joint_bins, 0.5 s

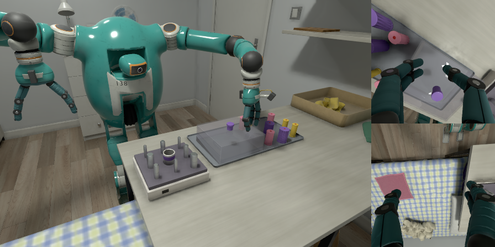R joints 83 88 -65 119 103 -89 -40, 377 -310 1034, 0 0 -100, 0 100 0, 126, tips 0 -75 146, 12 74 147, -12 74 147. L joints 69 65 -58 83 -102 85 -27, 542 353 922, 12 6 -99, 51 -86 1, 38, tips 0 28 145, 12 -27 147, -12 -28 146. Torso joints 487. Base. Camera 1099 -186 1310, -80 38 -46, 43 91 0

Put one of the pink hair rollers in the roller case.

128 128 128 128 128 128 128 255 128 128 128 128 128 128 128 128 128 111 143 131 88 140 108 59 79 128 128 128 128 128 128 128 128 128 128 128 128 128
